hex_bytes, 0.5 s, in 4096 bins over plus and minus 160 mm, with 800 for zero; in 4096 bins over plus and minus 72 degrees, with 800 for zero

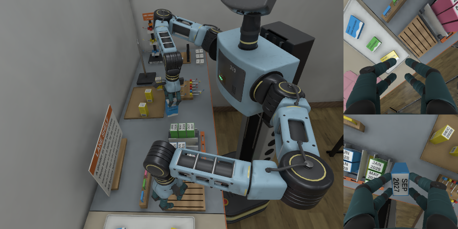R -75 642 752, -12 99 2, -29 -6 96, 31, tips 19 -24 130, 19 23 130, -19 23 130, -19 -24 131. L -78 639 278, 0 100 0, 75 0 66, 17, tips 19 16 131, 19 -16 131, -19 -17 131, -19 16 131. Base. Camera 1656, -8 70 71, 99 12 0

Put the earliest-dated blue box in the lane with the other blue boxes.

8702077307C782C3D0DBE8008008008008008008008008008008008007F87FD802800800800D93800800800800800800800800800800800800800800800
